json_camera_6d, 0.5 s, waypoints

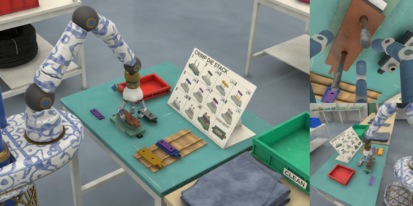R -96 51 2138, -1 84 55, 80 -32 50, 55, tips 0 -54 146, 23 13 147, -23 13 147. Base. Camera 1279, 1 -84 -55
{"arm": {"position": [-0.096, 0.051, 2.138], "rotation": [-0.596, -0.444, 0.669, 0.803, -0.318, 0.504], "gripper": 0.055, "thumb": [0.000, -0.054, 0.146], "index": [0.023, 0.013, 0.147], "middle": [-0.023, 0.013, 0.147]}, "base": [0.000, 0.000, 0.000]}

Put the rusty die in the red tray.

{"arm": {"position": [-0.098, 0.058, 2.141], "rotation": [-0.595, -0.444, 0.670, 0.804, -0.320, 0.502], "gripper": 0.044, "thumb": [0.000, -0.043, 0.147], "index": [0.017, 0.009, 0.146], "middle": [-0.016, 0.009, 0.146]}, "base": [0.000, 0.000, 0.000]}
